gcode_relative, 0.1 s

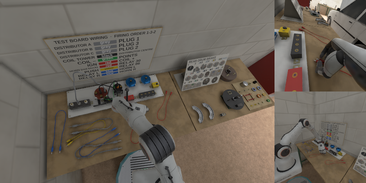R 609 81 12, 28 -15 -95, -36 -93 4, 5, tips 25 48 154, 25 86 156, 8 62 105, -14 57 94, -30 56 84. Base. Camera 300 244 989, 42 -14 -89, -9 -99 11

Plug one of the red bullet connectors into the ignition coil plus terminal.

G91 G1 X5.1 Y-1.1 Z-0.4 A0.8 B1.6 C1.7 S0.0
M100 (thumb) -0.1 -2.8 1.1
M100 (index) -0.3 2.6 1.2
M100 (middle) -0.2 -0.1 1.6
M100 (ring) 0.0 -0.2 1.8
M100 (little) -0.2 0.0 1.4
